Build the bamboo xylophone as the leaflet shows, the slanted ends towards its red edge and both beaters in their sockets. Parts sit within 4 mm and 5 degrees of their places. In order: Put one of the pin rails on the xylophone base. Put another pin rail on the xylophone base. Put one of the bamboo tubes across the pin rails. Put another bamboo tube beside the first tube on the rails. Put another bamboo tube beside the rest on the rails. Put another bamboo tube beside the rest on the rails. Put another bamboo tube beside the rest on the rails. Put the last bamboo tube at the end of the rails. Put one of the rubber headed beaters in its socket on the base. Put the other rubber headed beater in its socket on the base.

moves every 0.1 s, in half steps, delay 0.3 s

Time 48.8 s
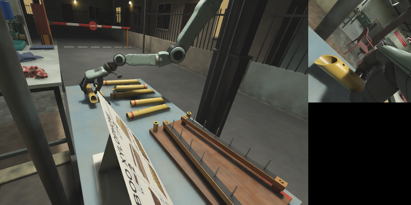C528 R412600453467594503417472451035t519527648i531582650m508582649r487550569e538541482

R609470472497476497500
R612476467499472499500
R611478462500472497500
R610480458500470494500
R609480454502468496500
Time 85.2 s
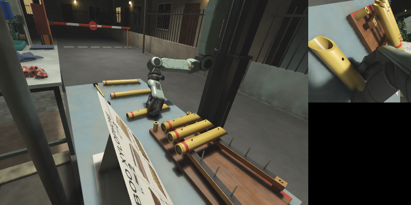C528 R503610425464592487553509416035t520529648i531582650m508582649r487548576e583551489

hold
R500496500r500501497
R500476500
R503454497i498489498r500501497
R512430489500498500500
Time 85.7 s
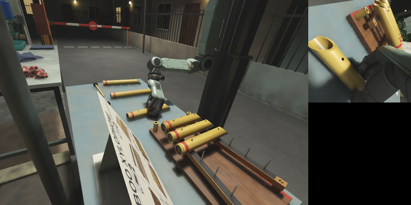C528 R503610425464592487553509416035t520529648i531582650m508582649r487549571e583551489

R525416477501496499500
R543416459500494497500r500501499
R560424441500492497500
R571436429500490497500
R575446422500490497500
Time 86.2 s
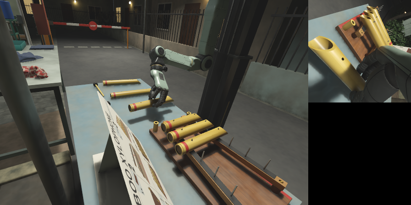C528 R507593422464593487555509417035t520529648i531582650m508582649r487551568e583551489

R577456418500492497500
R576462414497494497500
R576466411497494497500
R573470408
R571472405
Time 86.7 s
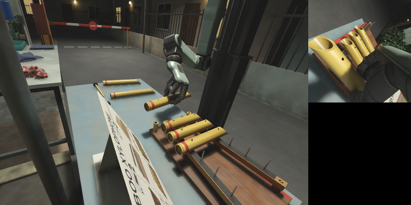C528 R528578401467593485561509421035t520529648i531582650m508582649r487551567e581551488

R568472402499500499500
R562474399497504500500
R558478394497508500500
R556486391497510500500
R552496390496510501500
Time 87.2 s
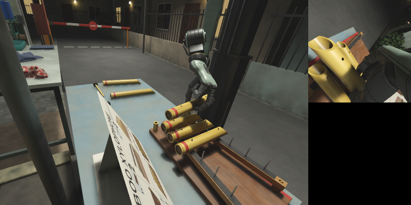C528 R547569375467593485562509422035t520529648i531582650m508582649r487551567e575550477

R544516396496510501500
R536536409496512501500
R520548439496508501500
R509548471
R500530492
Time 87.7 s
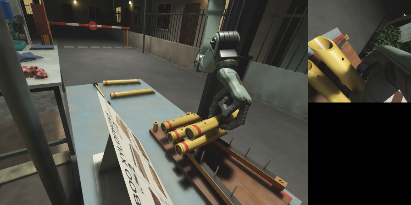C528 R561570347465593488553509416035t520529648i531582650m508582649r487551567e574545456

R497510500499500501500
hold
hold
hold
R500504500499500499500
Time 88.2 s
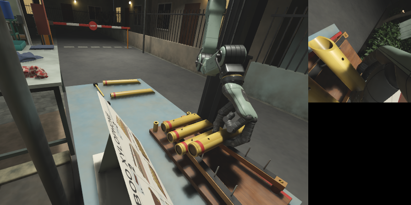C528 R563578341464592488551509414035t520529648i531582650m508582649r487551567e576544453

R499508501
R499510501
R500510500
R500510500
R500510500
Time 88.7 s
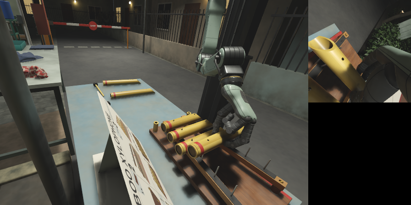C528 R563579341464593487551508414035t520529648i531582650m508582649r487551567e575545454

R501510501
R501510501
R500510500
R500510500
R500510500
